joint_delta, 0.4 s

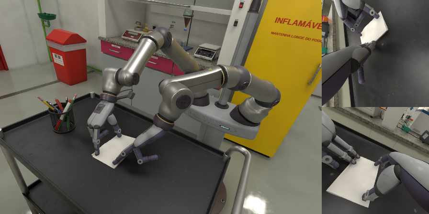R joints 1 46 75 -10 23 5, 690 -244 863, -2 25 -97, 100 2 -2, 62, tips 21 -5 137, 28 111 138, 5 36 99, -11 31 88. L joints -30 71 41 -23 54 -37, 685 -43 872, 18 42 -89, -42 85 31, 36, tips 61 -114 82, 34 -162 101, 6 -173 107, -10 -25 88. Camera 1031 157 1340, -75 -42 -51, -54 83 11

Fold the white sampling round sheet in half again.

R502504502498496500499t498501500i500500500m500500500r500500500 L503508500498503500497t501500499i499502503m500502503r500500500
